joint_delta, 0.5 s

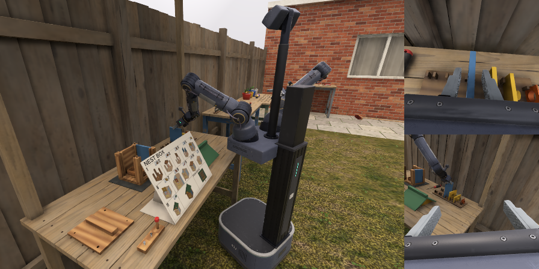R joints -38 -33 -97 111 35 87 35, 257 -391 404, 63 77 -7, 74 -58 35, 110. L joints 28 50 25 105 42 -48 122, 608 317 168, 71 32 -63, 41 -91 0, 35. Torso joints 581. Base. Camera -634 1041 641, 73 -58 -35, -62 -78 0

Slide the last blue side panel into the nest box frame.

L505525496489476495512465 B500500500
